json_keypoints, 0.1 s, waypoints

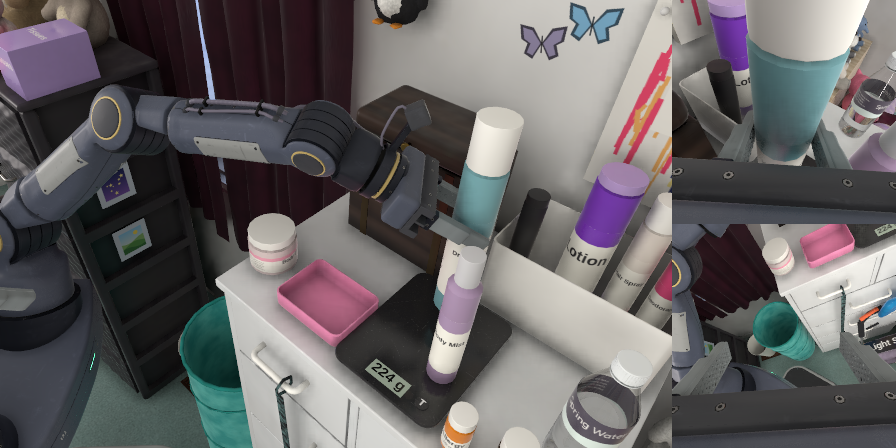R 278 -123 265, 43 55 -72, 54 -79 -27, 110. L 785 -12 195, 88 -20 -44, -22 -97 1, 51. Camera 583 -483 609, 4 75 -66, 100 -3 2
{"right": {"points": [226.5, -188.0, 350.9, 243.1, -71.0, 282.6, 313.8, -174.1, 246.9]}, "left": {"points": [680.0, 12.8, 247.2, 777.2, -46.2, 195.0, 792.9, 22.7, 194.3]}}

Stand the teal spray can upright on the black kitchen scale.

{"right": {"points": [226.5, -188.5, 350.8, 243.1, -71.5, 282.5, 313.8, -174.6, 246.8]}, "left": {"points": [689.3, 12.1, 238.1, 784.7, -47.6, 186.4, 801.5, 10.8, 185.8]}}
